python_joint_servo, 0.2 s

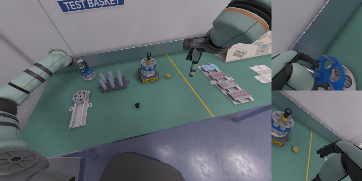R joints 134 63 -99 115 -121 82 -121, 527 -99 230, 0 0 -100, 100 0 0, 81, tips 13 -10 103, 18 89 104, 3 90 105. L joints 36 78 -16 87 78 -71 51, 589 516 59, 4 3 -100, -96 -29 -5, 61, tips 15 -18 105, 18 -74 106, 3 -111 99. Torso joints 160. Base. Camera 197 23 464, 57 19 -80, 24 -97 -6
right.servo_j([2.340, 1.105, -1.727, 2.005, -2.108, 1.427, -2.106])
right.gripper.move(0.081)
right.move_thumb(0.013, -0.010, 0.103)
right.move_index(0.018, 0.089, 0.104)
right.move_middle(0.003, 0.090, 0.105)
left.servo_j([0.637, 1.362, -0.278, 1.510, 1.369, -1.238, 0.895])
left.gripper.move(0.061)
left.move_thumb(0.015, -0.018, 0.105)
left.move_index(0.018, -0.074, 0.106)
left.move_middle(0.003, -0.111, 0.099)
torso.move(0.160)
base.move(0.000, 0.000, 0.000)

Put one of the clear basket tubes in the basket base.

left.gripper.move(0.063)
left.move_thumb(0.016, -0.019, 0.105)
left.move_index(0.018, -0.077, 0.106)
